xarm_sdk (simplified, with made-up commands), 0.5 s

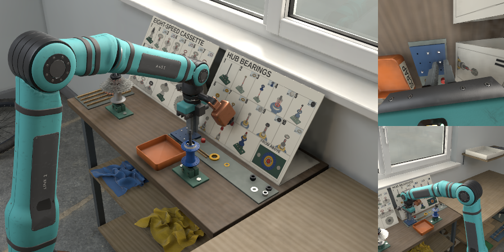R 696 139 26, 0 0 -100, 99 17 0, 14. Camera -57 -912 873, 48 69 -54, 82 -58 0
arm.set_servo_cartesian([696.4, 139.4, 26.2, -179.9, 0.0, 99.9])
arm.set_gripper_position(109)

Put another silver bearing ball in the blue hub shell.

arm.set_servo_cartesian([696.0, 139.3, 26.3, -179.9, 0.0, 99.8])
arm.set_gripper_position(37)
